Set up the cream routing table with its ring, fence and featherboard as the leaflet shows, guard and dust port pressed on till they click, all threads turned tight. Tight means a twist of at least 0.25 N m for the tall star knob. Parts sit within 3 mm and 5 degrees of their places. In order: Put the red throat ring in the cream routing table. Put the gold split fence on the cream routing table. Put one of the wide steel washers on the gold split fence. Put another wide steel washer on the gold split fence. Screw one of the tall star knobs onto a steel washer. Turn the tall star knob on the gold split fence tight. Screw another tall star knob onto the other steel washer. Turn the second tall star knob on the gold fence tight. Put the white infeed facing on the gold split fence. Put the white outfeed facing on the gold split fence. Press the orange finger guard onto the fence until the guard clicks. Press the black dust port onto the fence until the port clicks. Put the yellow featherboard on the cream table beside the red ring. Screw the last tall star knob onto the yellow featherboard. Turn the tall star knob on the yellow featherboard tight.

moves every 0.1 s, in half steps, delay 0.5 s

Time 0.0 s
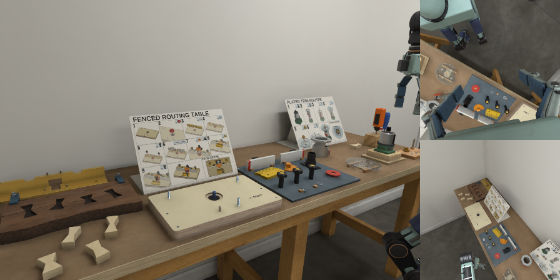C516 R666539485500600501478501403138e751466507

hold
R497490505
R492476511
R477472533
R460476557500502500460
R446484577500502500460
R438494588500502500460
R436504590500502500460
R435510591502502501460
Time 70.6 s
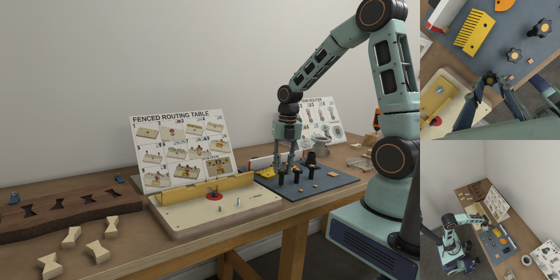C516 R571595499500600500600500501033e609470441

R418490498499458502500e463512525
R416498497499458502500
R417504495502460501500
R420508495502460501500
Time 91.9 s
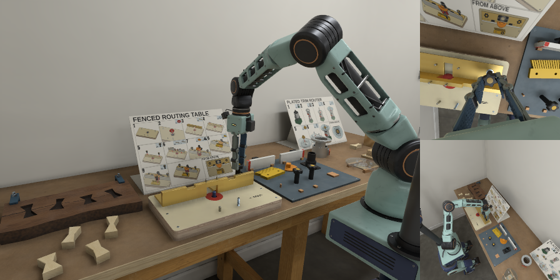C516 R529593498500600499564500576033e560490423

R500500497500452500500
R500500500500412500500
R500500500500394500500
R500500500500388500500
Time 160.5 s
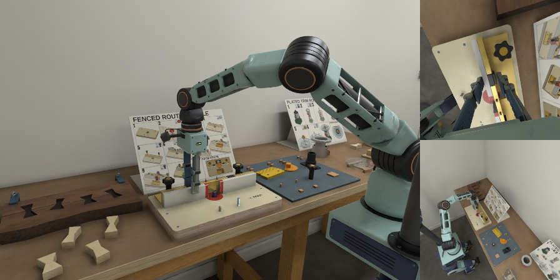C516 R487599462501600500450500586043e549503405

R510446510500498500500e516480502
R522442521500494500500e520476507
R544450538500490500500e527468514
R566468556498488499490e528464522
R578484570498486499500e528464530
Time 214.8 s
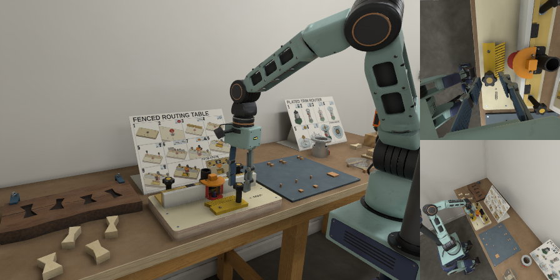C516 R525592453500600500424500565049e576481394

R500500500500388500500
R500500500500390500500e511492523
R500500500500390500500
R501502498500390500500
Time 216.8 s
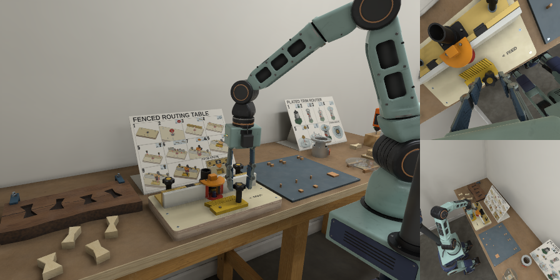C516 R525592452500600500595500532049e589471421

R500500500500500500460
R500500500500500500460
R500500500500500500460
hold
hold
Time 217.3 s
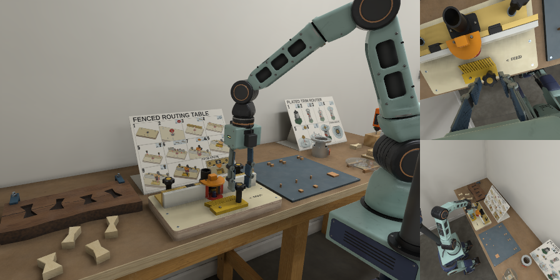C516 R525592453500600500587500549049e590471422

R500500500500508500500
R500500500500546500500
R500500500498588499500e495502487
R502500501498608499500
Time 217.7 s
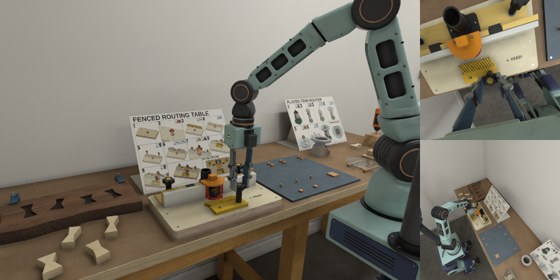C516 R525592452500600500587500550034e590471422

R502500501498610499500
R502500501498612499500
R502500501498610499500e493502483
R502500501498610499500
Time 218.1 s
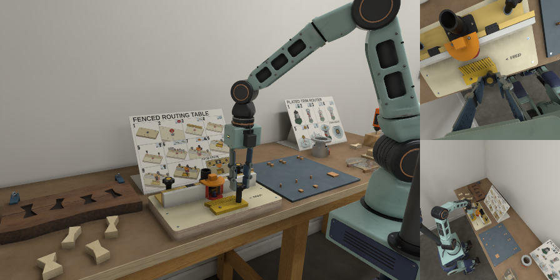C516 R525592452500600500593500537033e590471422

R502498501498612499500
R502498501497612500500
R502498501499610502500e492502480
R502498501499612502500
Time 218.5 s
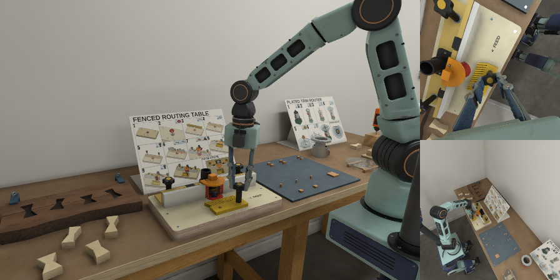C516 R525592452500600500585500447033e588472417

R502498501497614500500
R502498501497612500500
R502498501499610502500e490508476
R502498501499608502500
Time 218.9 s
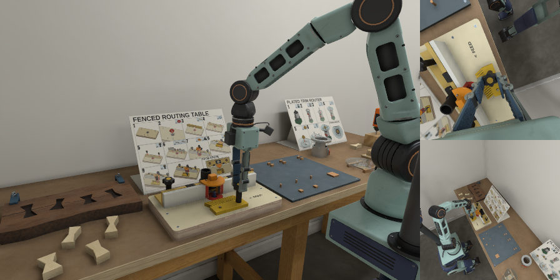C516 R525592452500600500529500404033e587472415

R502498501499610502500
R502498501499610502500
R502498501499610502500e485512465
R502496501499610502500
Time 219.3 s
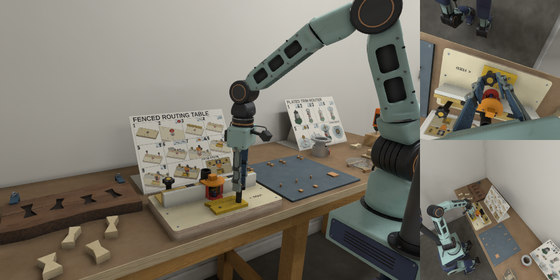C516 R525592452500600500447500415033e585473410

R502496501499612502500
R499496502499612502500e480522459
R499496502499610502500
R499496502502610501500
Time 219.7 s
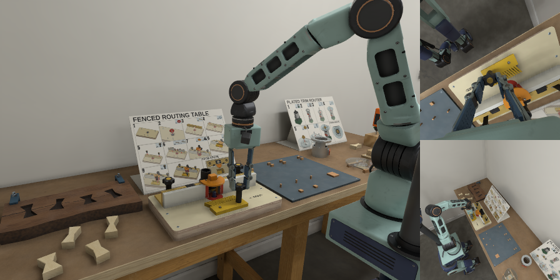C516 R525592452501600500400501492033e580476402

R499496502502610501500
R499496502500612500500e472540453
R499496502500612500500
R498496503500610500500
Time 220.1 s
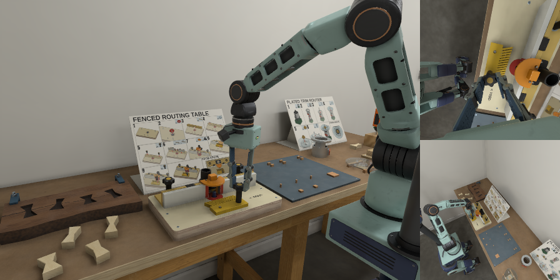C516 R525592452501600499421501561033e577480396

R498494503500610500500
R498494503500612500500e469548461
R499494504502604501500
R499496504502566501500
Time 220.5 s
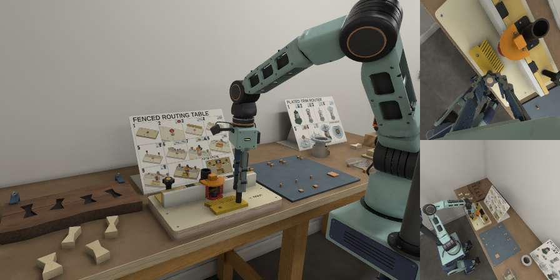C516 R525592452501600499504501600033e570489384

R499496504502522501515
hold
hold
hold
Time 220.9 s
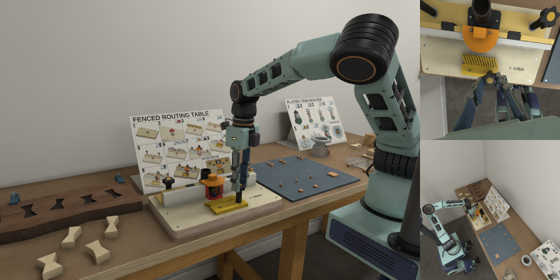C516 R525592452501600499569500573033e565497378

R500502500500492500500
R500502500500454500500
R501500498500412500500
R501500498501392498500
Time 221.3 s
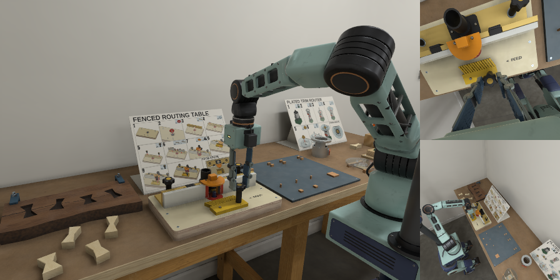C516 R525592453500600500587500549042e563500376

R500500500501388498500e526458533
R500500500500390500500
R500500500500390500500
R500500500500392500500
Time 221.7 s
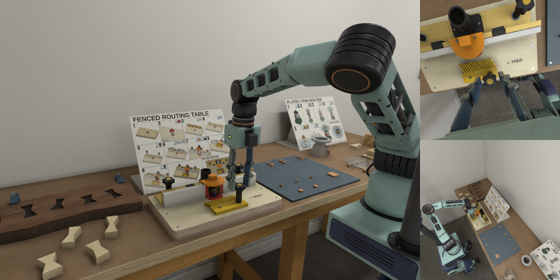C516 R525592453500600500579500562049e564498377

R500500500502388501500
R500498500502390501500e528470540
R500498500500390500500
R500500500500392500500
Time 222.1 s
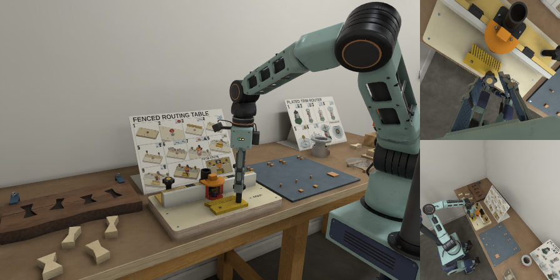C516 R525592452500600500507500600049e570489385

R500500500500388500500
R501500498500390500500e519484533
R500500500500388500500
R500500500500390500500
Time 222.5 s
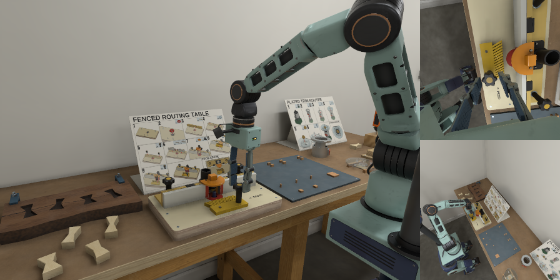C516 R525592453500600500431500572049e576481394

R500500500502390501500
R501500498502390501500
R501500498500392500500e508494520
R500500500500390500500
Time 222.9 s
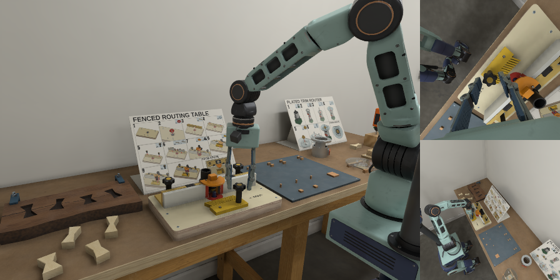C516 R525592453500600499400500497049e581476403

R500500500500390500500
R500500500500388500500
R500500500500390500500
R500500500502390501500e506498512
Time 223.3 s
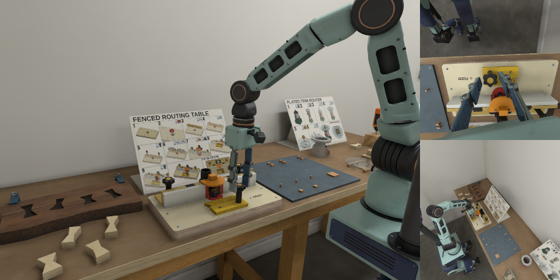C516 R525592452500600500444500417049e585473411

R500500500502390501500
R500500500500388500500
R499500502500390500500
R500500500500392500500
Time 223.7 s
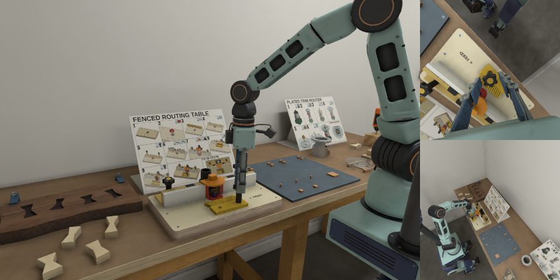C516 R525592452500600500513500401049e587473415

R501500498500388500500
R500500500500390500500e504498508
R500500500500398503500
R500500497499436502500
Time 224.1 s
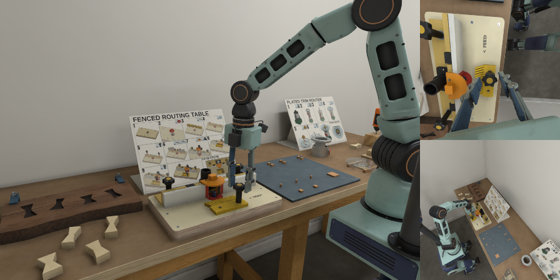C516 R525592453500600500583500444049e588472418

R500500500500476500500
hold
R500500500
R502500501500502500460
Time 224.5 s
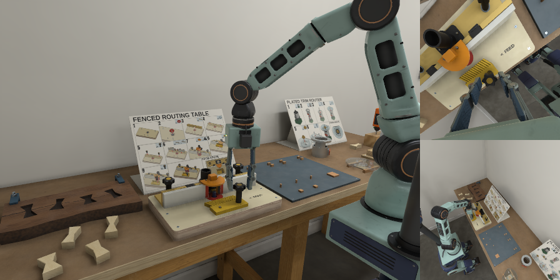C516 R525592453501600500597499523049e589472421

R500500500500502500460
R500500500500500500460
R500500500500500500460
R500500500500500500490
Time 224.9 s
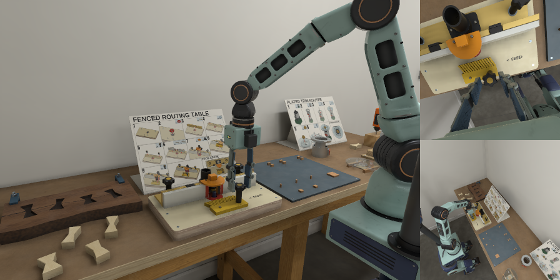C516 R525592452500600500586500550049e590472422

R500500500500500500490
R500500500500508500490
R500500500500546500500
R502500501500588500500
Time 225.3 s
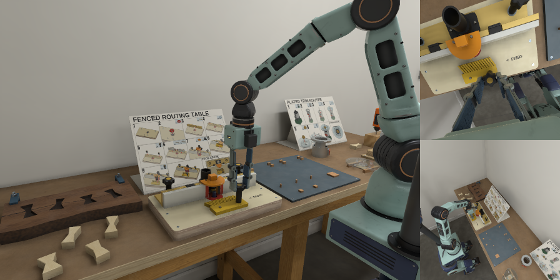C516 R525592452500600500587500550034e590472422

R502500501500606500500e494502484
R502500501498610499500
R502500501498610499500
R502500501498612499500
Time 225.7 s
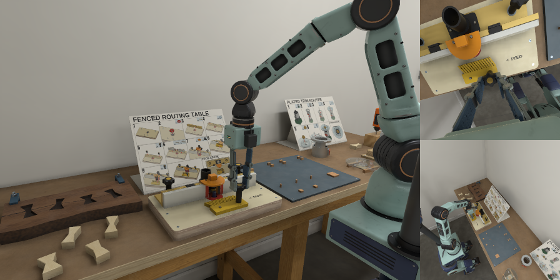C516 R525592452500600500588500548033e590472422

R502500501498610499500
R502498501498612499500e491504481
R502498501498612499500
R502498501497610500500
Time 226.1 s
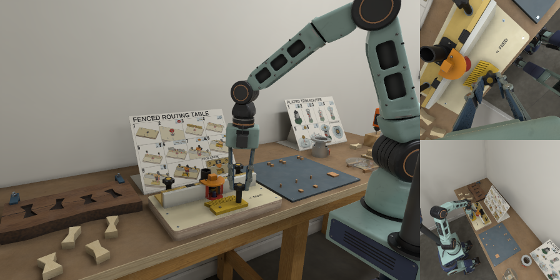C516 R525592452500600500597500477033e589472419

R502498501497610500500
R502498501497612500500e489506477
R502498501497612500500
R502498501497610500500
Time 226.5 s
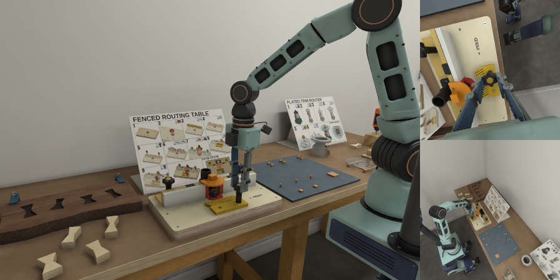C516 R525592452500600501547500412033e587472416

R502498501497612500500
R502498501499610502500e488508472
R502498501499612502500
R502498501499610502500
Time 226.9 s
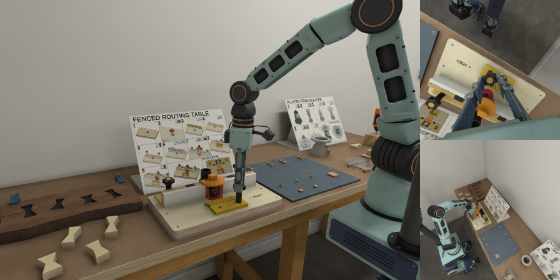C516 R525592452500600501466501406033e585473412

R502496501499610502500e485514465
R502496501499612502500
R500496500500612503500
R499496502500610503500e480524456
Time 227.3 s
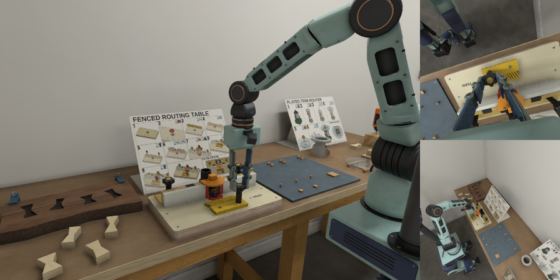C516 R525592452501600500404501472033e581476404

R499496502500612503500
R499496502502610501500
R499496502502608501500e475536453
R499496502502610501500
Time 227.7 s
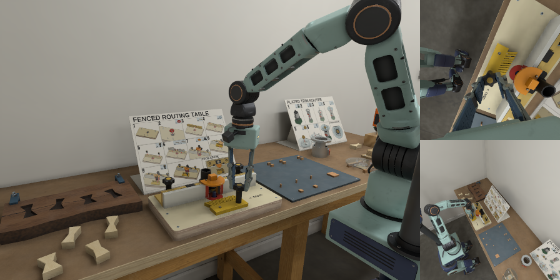C516 R525592452501600500410501544033e578479398

R498494503502612501500
R498494503502612501500
R498494503502610501500e471550462
R498494503502602501500
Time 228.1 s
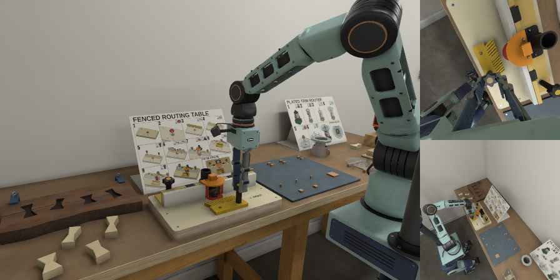C516 R525593452501600499472501596033e573485389

R498496503502564501500
R499496504502524501515
hold
hold
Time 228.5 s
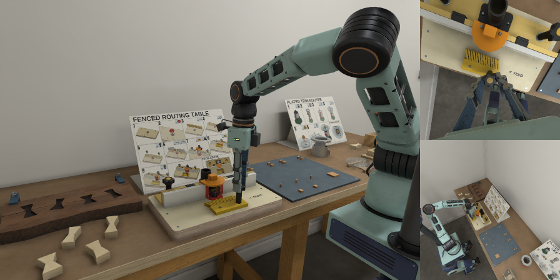C516 R525593452500600499561500579033e565497378

R500502500500498500500
R501502498500490500500
R501500498500452500500
R500500500500412500500
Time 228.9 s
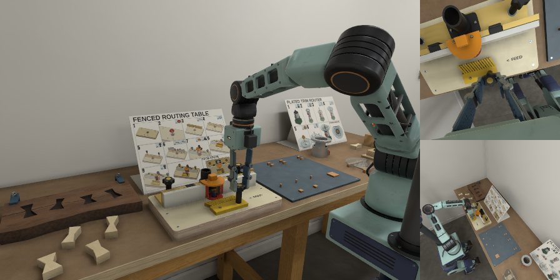C516 R525592452500600500587500549035e563500376

R499500502501392498500e524458532
R500500500501392498500
R501500498500388500500
R502500501500390500500
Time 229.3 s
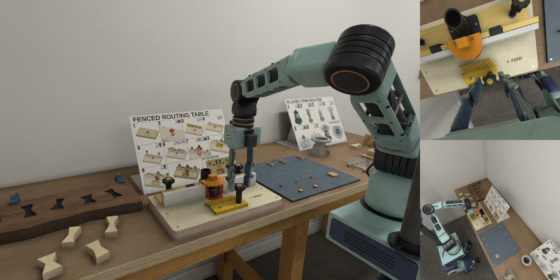C516 R525592452500600500583500555049e564498377

R500500500502390501500e528464540
R498500499502390501500
R500500500500388500500
R500498500500398500500
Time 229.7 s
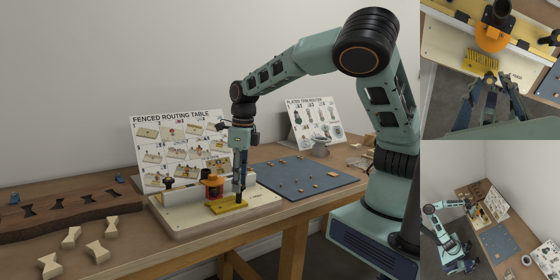C516 R525592452501600500528500596049e568491383

R500498500500438500500
R500500500500480500500
hold
R500500500
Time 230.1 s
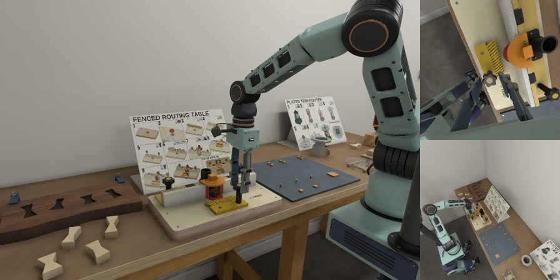C516 R525592452500600500448500585049e575483392

R501500498500500500460
R501500498500500500460
R500500500500500500460
R499500502500502500462
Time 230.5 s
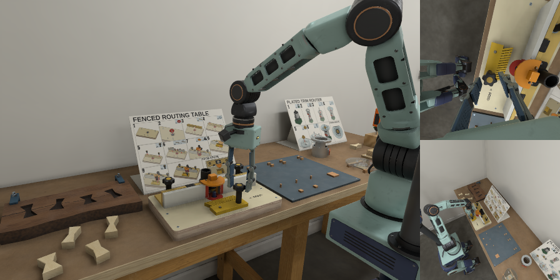C516 R525592453500600500413500550049e578479398

hold
hold
R499500502500506500500
R499500502500538500500e489512480
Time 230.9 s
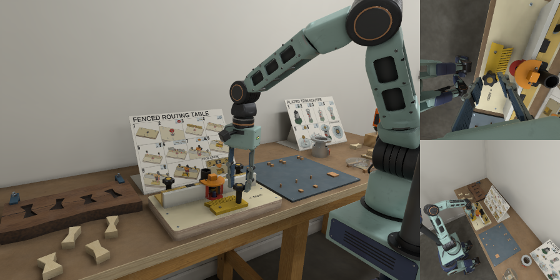C516 R525592452500600500413500550039e578479398

R499500502500572500500
R499498502500588500500
R499498502500592500500
R499498502500592500500e474532460
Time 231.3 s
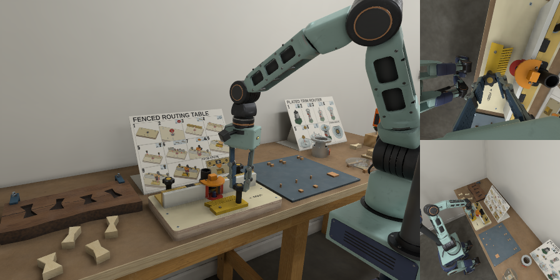C516 R525592452500600500414500551033e578479398

R499498502500588500500
R498498503500556500500
hold
R498498503500508500500
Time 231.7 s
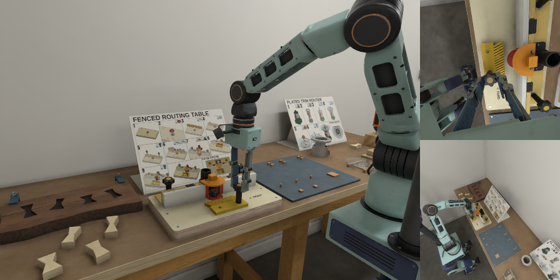C516 R525592452500600500443500582033e575482392

hold
hold
R498498503500504500515
hold
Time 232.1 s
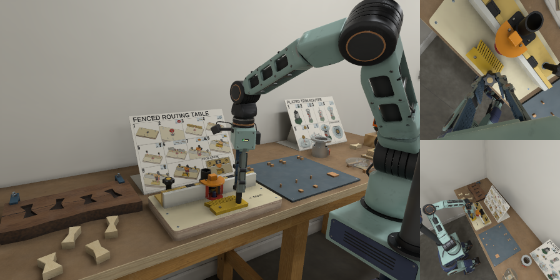C516 R525592452500600500495500600033e571487386

hold
hold
hold
hold
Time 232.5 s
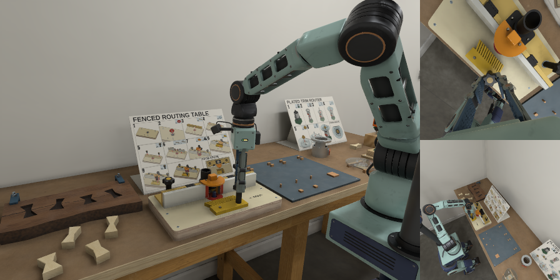C516 R525592452500600500497500600033e571488386

R501486498
R500466500
R496444502
R488432506500500500540
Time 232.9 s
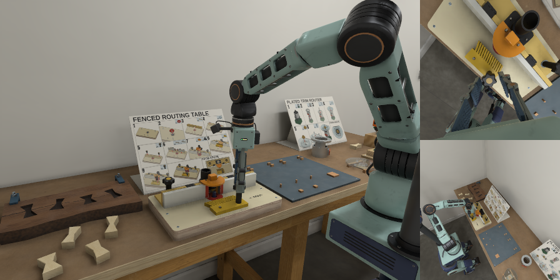C516 R525592453500600500498500600049e571488386

R476426513500500500540
R469432520500500500540
R472448519500500500540
R481468513498500499540
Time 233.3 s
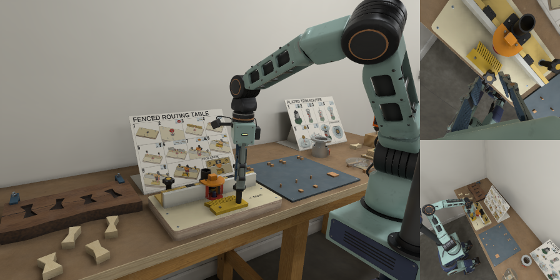C516 R525587453500600500499500600049e572487386

R488484506498500499540
R495496504500500500539
hold
R501500498
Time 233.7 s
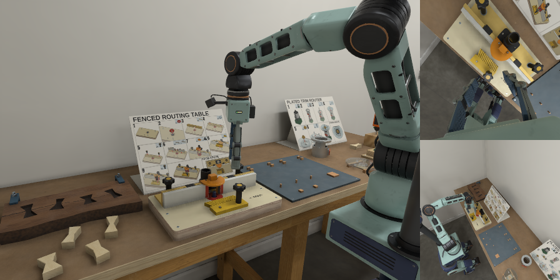C516 R520572456500600500499500600078e574484388

hold
R500500500
hold
hold
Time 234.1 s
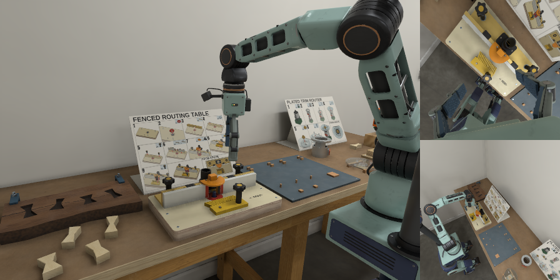C516 R518569457500600500499500600134e573485390

hold
hold
hold
hold
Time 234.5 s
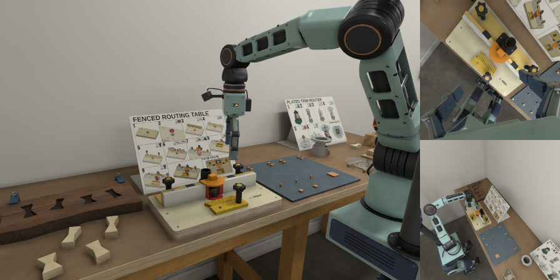C516 R518569457500600500499500600138e573485390

hold
hold
hold
hold
